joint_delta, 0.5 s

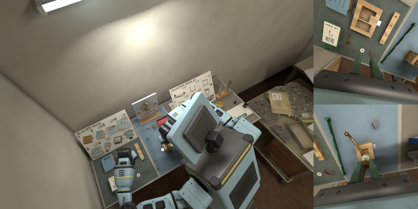R joints 128 3 -100 95 -80 80 -72, 423 65 133, -1 1 -100, -31 -95 -1, 21. L joints 125 64 -87 106 94 -98 34, 484 359 191, 1 1 -100, -14 -99 -1, 24. Torso joints 386. Base. Camera 33 381 1394, 46 -34 -82, -70 -70 -11

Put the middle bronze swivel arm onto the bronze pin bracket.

R495500496500495496500479 B500500500
